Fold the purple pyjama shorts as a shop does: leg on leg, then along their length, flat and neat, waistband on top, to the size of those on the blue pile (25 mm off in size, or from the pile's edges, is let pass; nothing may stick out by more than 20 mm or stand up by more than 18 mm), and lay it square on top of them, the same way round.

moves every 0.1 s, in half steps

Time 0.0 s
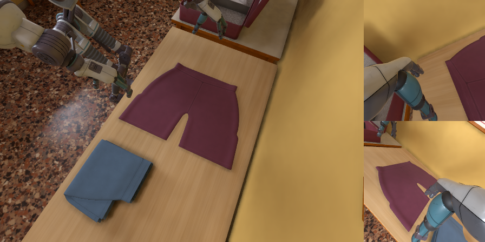C566 R432666358500600499599500485119t521486652i530630654m506630655e309559383 L540671452500600500401500516119t522514652i530370654m506370654e506642569

hold
B503500494
B512498480
B523496461
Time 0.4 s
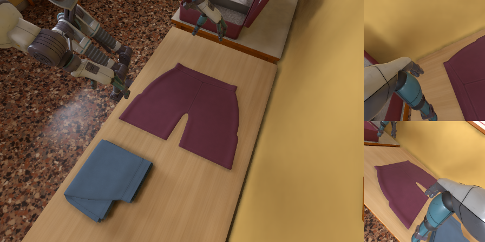C566 R429665356500600499598500482119t521486652i530630654m506630655e308559384 L539670446500600500402500519119t522514652i530370654m506370654e509642566

B533494445
B538493436
B538493436
B533494444
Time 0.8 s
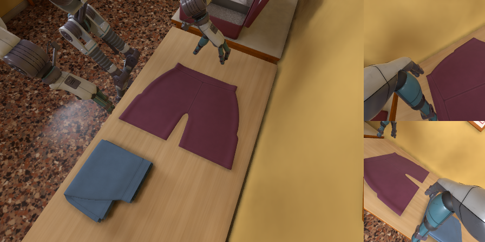C566 R415666340499600499594500465119t521486652i530630654m506630655e300559389 L539671410499600500407499536119t522514652i530370654m506370654e528642536

B524495458
B513497477
hold
hold
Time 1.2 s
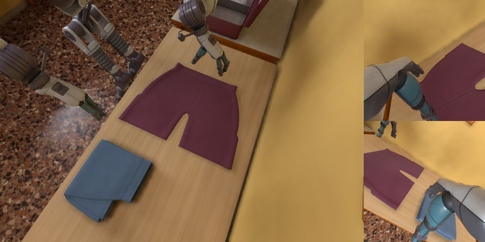C566 R409666335500600500591500460119t521486652i530630654m506630655e296559392 L537671397500600501409499541119t522514652i530370654m506370654e535642519

hold
hold
hold
R514502493t500501500i500499500m500499500 L505502498t500499500i500501500m500501500
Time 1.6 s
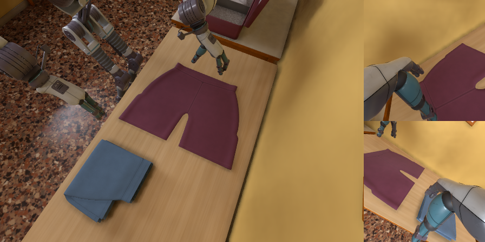C566 R409666336499600499592500460119t521486652i530630654m506630655e296559392 L537671398500600500409500541119t522514652i530370654m506370654e535642520

R529500493t500504501i500496501m500496500 L511502500t500496501i500504501m500504500
R549500488t500507501i500493501m500493500 L520502504t500493501i500507501m500508500
R563502485t500509501i500491501m500490500 L526506505t500491501i500509501m500510500
R581504478t500510500i500490500m500489500 L533508505t500490500i500510500m500511500
